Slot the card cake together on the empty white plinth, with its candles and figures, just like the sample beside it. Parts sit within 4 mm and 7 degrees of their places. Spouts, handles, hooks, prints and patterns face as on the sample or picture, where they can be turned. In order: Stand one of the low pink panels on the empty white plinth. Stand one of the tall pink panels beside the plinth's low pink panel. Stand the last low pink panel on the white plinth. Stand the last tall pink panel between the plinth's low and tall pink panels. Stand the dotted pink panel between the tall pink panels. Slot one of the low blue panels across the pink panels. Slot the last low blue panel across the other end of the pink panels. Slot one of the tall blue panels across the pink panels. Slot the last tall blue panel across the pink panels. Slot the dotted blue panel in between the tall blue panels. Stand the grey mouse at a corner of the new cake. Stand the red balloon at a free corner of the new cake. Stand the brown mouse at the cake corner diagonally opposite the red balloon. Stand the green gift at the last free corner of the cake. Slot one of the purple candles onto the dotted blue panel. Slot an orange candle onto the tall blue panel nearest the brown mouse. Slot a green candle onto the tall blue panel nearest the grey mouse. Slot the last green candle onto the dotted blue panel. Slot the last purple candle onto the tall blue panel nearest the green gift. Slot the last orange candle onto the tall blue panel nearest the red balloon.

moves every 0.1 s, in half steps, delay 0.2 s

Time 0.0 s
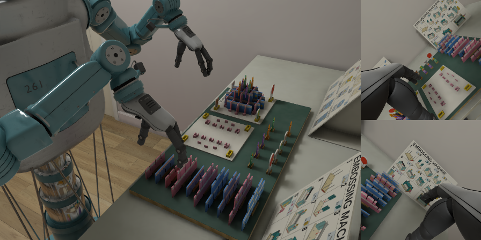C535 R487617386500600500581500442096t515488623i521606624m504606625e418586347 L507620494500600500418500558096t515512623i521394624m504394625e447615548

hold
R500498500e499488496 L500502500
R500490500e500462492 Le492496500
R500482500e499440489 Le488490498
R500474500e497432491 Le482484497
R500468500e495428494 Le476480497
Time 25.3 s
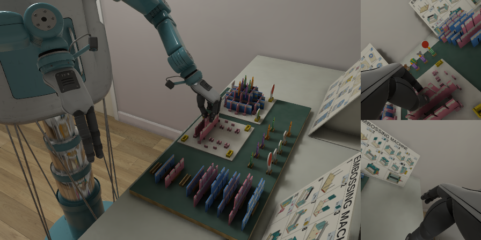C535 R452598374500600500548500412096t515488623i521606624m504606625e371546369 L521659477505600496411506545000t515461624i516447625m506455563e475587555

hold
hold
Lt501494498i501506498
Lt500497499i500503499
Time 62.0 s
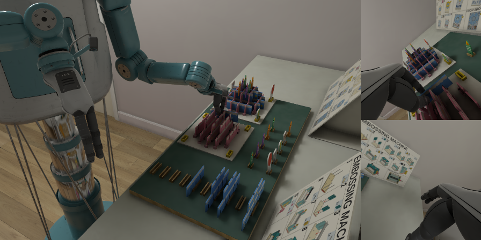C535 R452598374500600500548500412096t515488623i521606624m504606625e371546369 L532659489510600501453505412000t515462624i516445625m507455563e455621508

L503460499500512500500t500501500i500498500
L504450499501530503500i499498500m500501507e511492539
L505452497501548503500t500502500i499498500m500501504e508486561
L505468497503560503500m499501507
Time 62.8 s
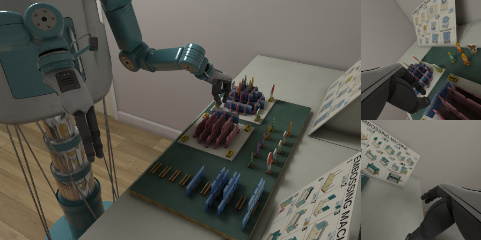C535 R452598374500600500548500412096t515488623i521606624m504606625e371546369 L533648488507600500420506440001t515465624i516442625m506457572e456617522

L508506496501568503500
L508508496503568503500
L508510496503568503500
L507512498501568503500
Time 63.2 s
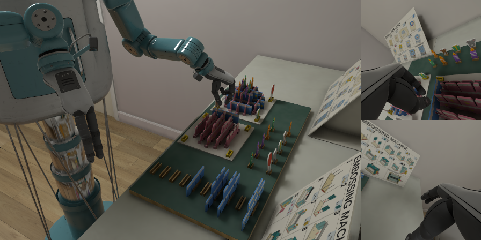C535 R452598374500600500548500412096t515488623i521606624m504606625e371546369 L534649488504600499401504485001t515465624i516442625m506456574e458609538

L507514498501564504500
L507514498501558504500e551430545
L507512498501544503500e547442531
L503508499500524500500
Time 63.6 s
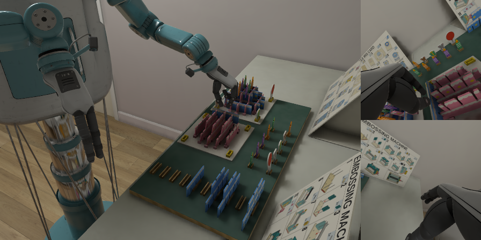C535 R452598374500600500548500412096t515488623i521606624m504606625e371546369 L536651487501600500405501532001t515465624i516442625m506456574e465597551

hold
hold
hold
Li500501500
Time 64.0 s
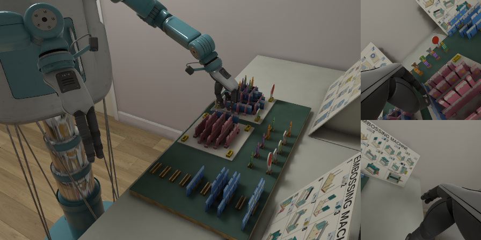C535 R452598374500600500548500412096t515488623i521606624m504606625e371546369 L536653486500600500414500551001t515465624i516442625m506456574e471589555

L503504499t500499500
L505508497t500495499i501505499m500500498
L506510495t500500501i500499500m500500501
L503510499t500498499i500503499m500500499
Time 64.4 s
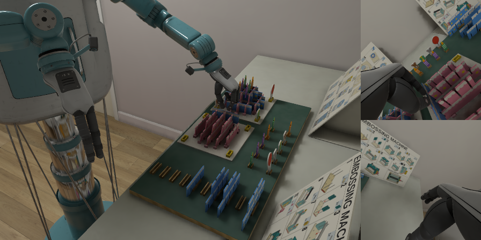C535 R452598374500600500548500412096t515488623i521606624m504606625e371546369 L537653486500600500414501551000t515464624i516443625m506456574e471589555

L500510500t500501501i500498501m500500501
L497512501t500499500i500501500
L497512501t501495499i501504499m500500498
L497512501t500501500i500499500m500500501
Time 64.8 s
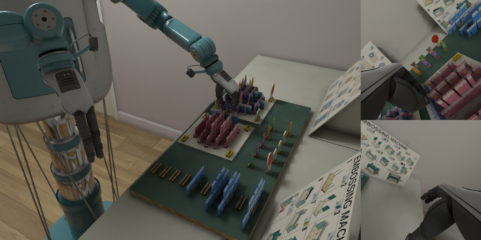C535 R452598374500600500548500412096t515488623i521606624m504606625e371546369 L537655486501600500414501551000t515463624i516444625m506457574e472590554

L498510499m500500501
L497512501502500501500i499496501
L499514502t499503501
L499512502t500499500i500501500
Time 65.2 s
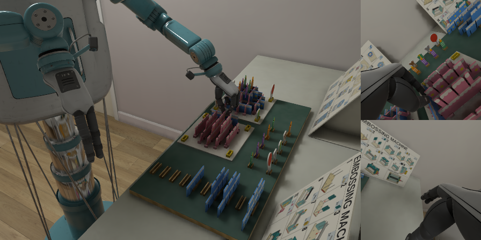C535 R452598374500600500548500412096t515488623i521606624m504606625e371546369 L537657486501600500414501551000t515462624i516444625m506457574e471591553

L500510500t501494498i501505498m500500498
L500510500t501491497i501508497m500500497
L500512500t500501501i500498501m500500501
L500512500i499496502m500500502
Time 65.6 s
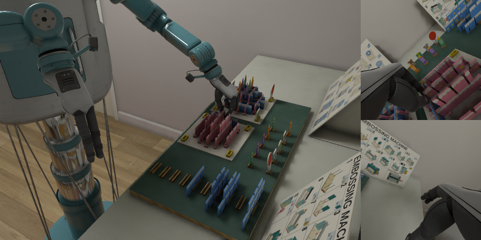C535 R452598374500600500548500412096t515488623i521606624m504606625e371546369 L536660486500600500414500551000t516460623i517446624m506456573e471592553

L500510500m500500502
L500512500t500503501
hold
L499508502i499497500
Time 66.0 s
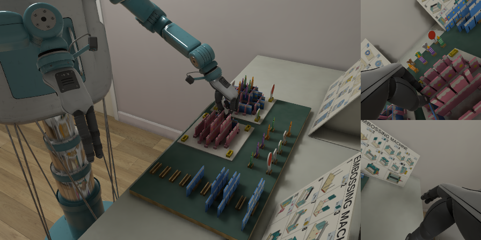C535 R452598374500600500548500412096t515488623i521606624m504606625e371546369 L537661486501600500414501551000t515461624i516445625m506456574e470593552

L499506504t500503500
hold
L499504502t501504501i500498501
L499504502
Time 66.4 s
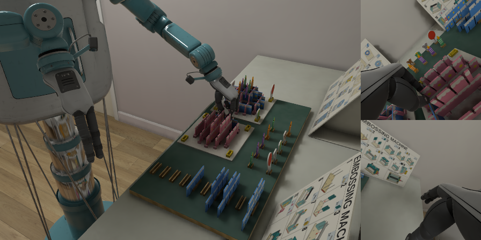C535 R452598374500600500548500412096t515488623i521606624m504606625e371546369 L537661486500600500414500551000t515462624i516443625m506456575e471593552

hold
Lt500505501i499496501
L499494502
L499480502t500505501i499495501
L500456500t500502500i500498500
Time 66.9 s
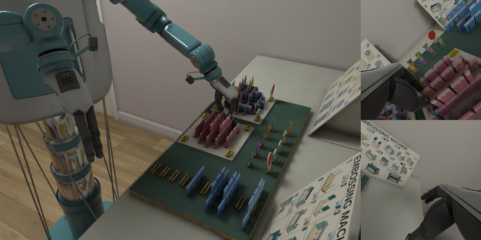C535 R452598374500600500548500412096t515488623i521606624m504606625e371546369 L537661486501600500414500551000t515463624i516443625m506456575e470593552

L500438500t500499499i500501499
L495444488t500498499
L489464469499500502500t500498500
L478486443
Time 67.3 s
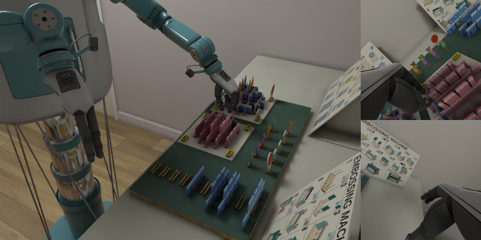C535 R452598374500600500548500412096t515488623i521606624m504606625e371546369 L537653486501600500414500551004t515467625i516440626m506456575e471590555

L469500419497500501500t500499500
L463510403
L461512398497500501500
L461514398
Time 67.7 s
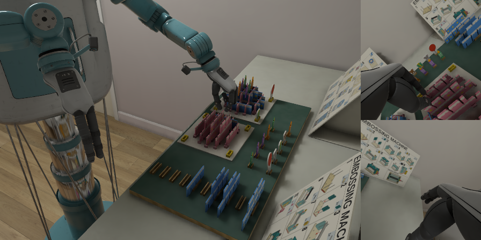C535 R452598374500600500548500412096t515488623i521606624m504606625e371546369 L532649476500600500414500551001t515465625i516441625m506456575e473594550

L462516400497502501500
L462518400
L460518400497500501500
L460518400e497540415
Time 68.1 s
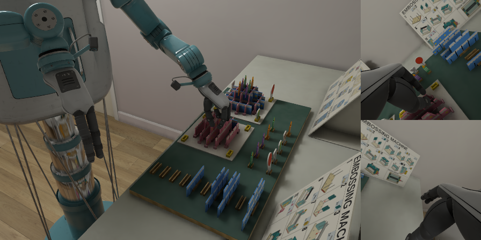C535 R452598374500600500548500412096t515488623i521606624m504606625e371546369 L524652455499600498414500551001t515465624i516441625m506456575e475605536

L460520400497500501500
L463522403497500501500
L464524407497500501500
L471524426497500501500
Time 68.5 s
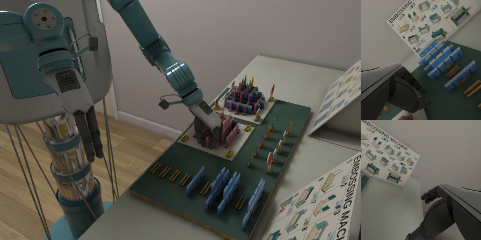C535 R452598374500600500548500412096t515488623i521606624m504606625e371546369 L516656434498600497414500551001t515465624i516441625m506456575e475614518

L481522452
L490514478
L496506492
L500502500
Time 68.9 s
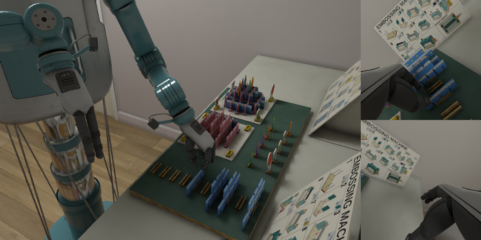C535 R452598374500600500548500412096t515488623i521606624m504606625e371546369 L510661419498600496414500551001t515465624i516441625m506456575e471618504

hold
hold
L499506502
L499512502
L500520500
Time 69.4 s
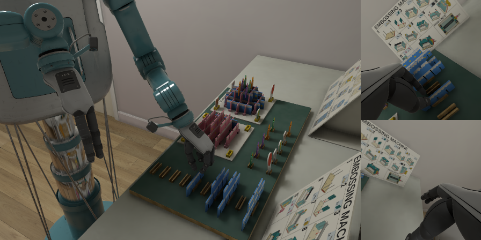C535 R452598374500600500548500412096t515488623i521606624m504606625e371546369 L509661418497600496414500551001t515465624i516441625m506456575e471618503

L500524500
L500522500
L500516500
L500508500
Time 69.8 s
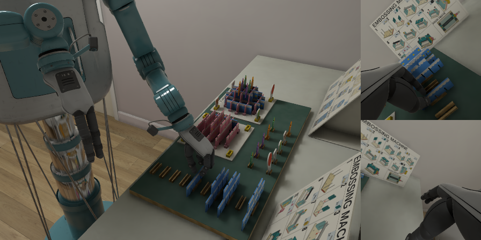C535 R452598374500600500548500412096t515488623i521606624m504606625e371546369 L509665418498600496414500551001t515465624i516441625m506456575e470619503

hold
hold
Lt500495500i501504500
hold
Li501504500
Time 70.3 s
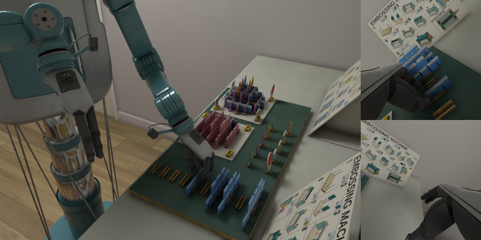C535 R452598374500600500548500412096t515488623i521606624m504606625e371546369 L509667418497600496414500551001t515465624i516441625m506456575e470619503

Lt500495500i500504500
Lt500499500i500501500
Lt500496498i500504498m500500499
L500498500t500492496i501508496m500500497
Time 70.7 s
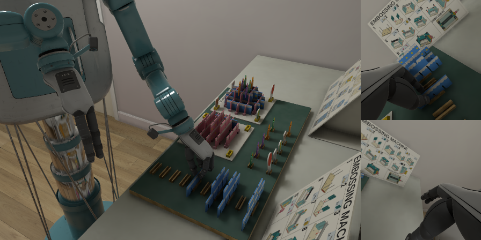C535 R452598374500600500548500412096t515488623i521606624m504606625e371546369 L509667418497600496414500551000t515461625i517445626m506456575e470619503

L500494500498502499500t501491497
L501482504498504499500m500500497
L503472511500510500500m500500497
L511464531500530500500m500500497
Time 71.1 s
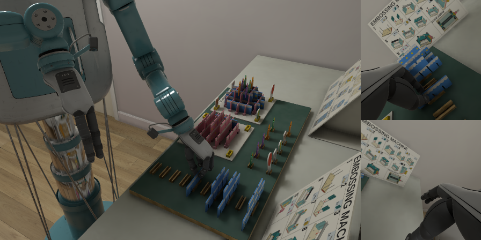C535 R452598374500600500548500412096t515488623i521606624m504606625e371546369 L509666418498600496414500551000t515459624i516446625m506456572e470619504

L519462548498550499500m500500497
L521468559497560501500
L521476561497562501500m500500497
L521480561497564501500e593398586
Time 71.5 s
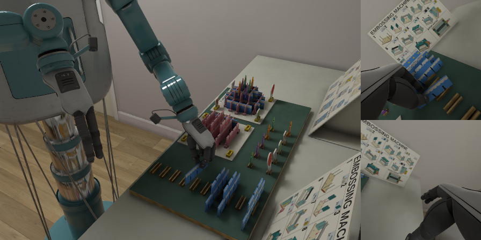C535 R452598374500600500548500412096t515488623i521606624m504606625e371546369 L511660423497600495426501567000t515459624i516446625m506456569e477614514

L521484561498564499500
L521486561497562501500m500500497
L521488561497560501500
L524490558497556501500e557398513
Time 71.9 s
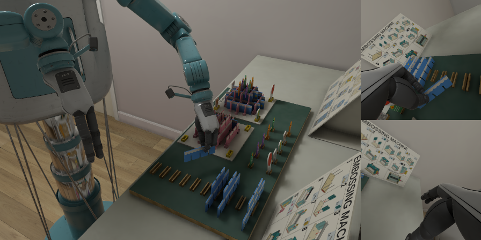C535 R452598374500600500548500412096t515488623i521606624m504606625e371546369 L515655436496600496463502593000t515459624i516446625m506456566e495595531

L523492553498552499500m500499498e527440508
L521492553498554499500e506478508
L520492557498560499500
L517494553497556501500
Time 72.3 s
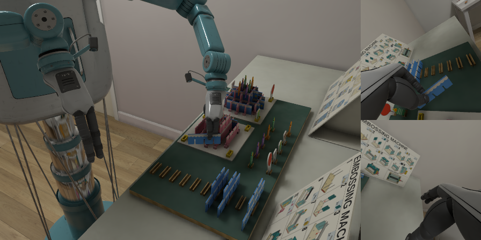C535 R452598374500600500548500412096t515488623i521606624m504606625e371546369 L520653448494600497502504600000t515459624i516446625m506456564e507574535

L514498542497546501500
L508502528498530499500
L503502511500514500500
hold
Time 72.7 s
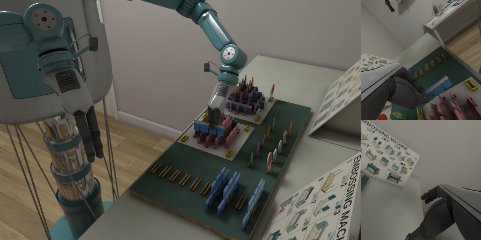C535 R452598374500600500548500412096t515488623i521606624m504606625e371546369 L524652458493600497539505592000t515459624i516446625m506455563e506575535

hold
hold
L500502500500502500500
L502508501502504501500
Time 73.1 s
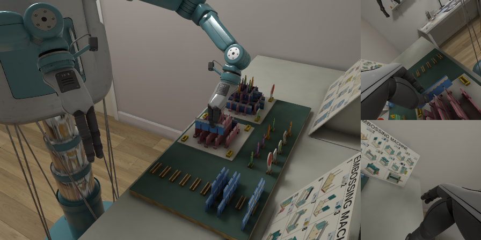C535 R452598374500600500548500412096t515488623i521606624m504606625e371546369 L524652460493600498544505590000t515459624i516446625m506455563e506576535

L502512501502506501500
L503512499504506499500
L501512498
L501512498502502501500
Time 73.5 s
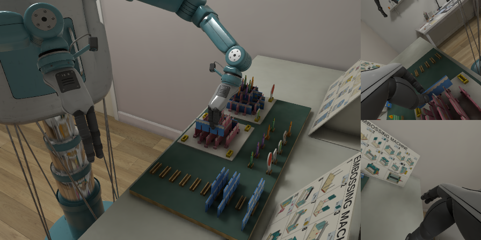C535 R452598374500600500548500412096t515488623i521606624m504606625e371546369 L524654460492600499547505588000t515459624i516446625m506455563e506577534

L500512500
L500512500500502500500
L500512500
L500512500
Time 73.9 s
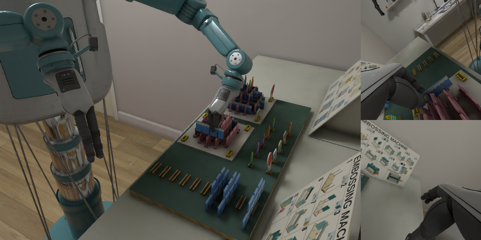C535 R452598374500600500548500412096t515488623i521606624m504606625e371546369 L524657460492600500548503587000t515459624i516446625m506455563e506580532

L499512502
L500510500
hold
hold
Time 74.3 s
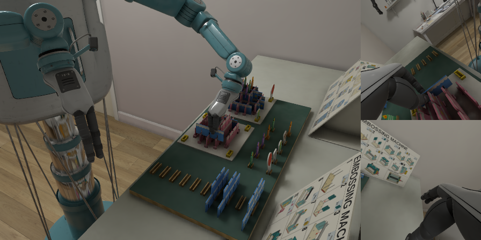C535 R452598374500600500548500412096t515488623i521606624m504606625e371546369 L524659460492600500549503587000t515459624i516446625m506455563e506581531

hold
hold
L500500500501500498500
hold
L500504500
